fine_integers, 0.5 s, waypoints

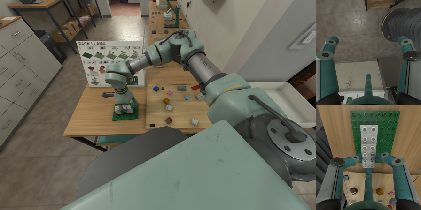R 467 -26 915, 1 2 -100, 62 -78 -1, 31, tips 0 -23 146, 21 13 146, -19 12 145. L 291 449 1166, 0 0 -100, 0 -100 0, 142, tips 0 82 147, 71 -41 147, -71 -41 147. Base. Head -27 56. Camera 88 -29 1439, 50 -25 -83, -45 -89 0
46713,-2603,91486,-29477,-10289,-289,3101,0,-2319,14600,2148,1278,14574,-1903,1167,14549,29076,44938,116630,31390,15,-26,14210,0,8201,14657,7110,-4104,14653,-7109,-4104,14653,0,0,0,-4681,9777

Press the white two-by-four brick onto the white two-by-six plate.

46697,-2558,90767,-29476,-10294,-286,1625,100,-916,13999,345,-16,13575,-306,364,13849,29044,44922,116640,31403,13,-27,14210,0,8202,14656,7110,-4104,14652,-7109,-4105,14652,6,18,3,-4675,9778
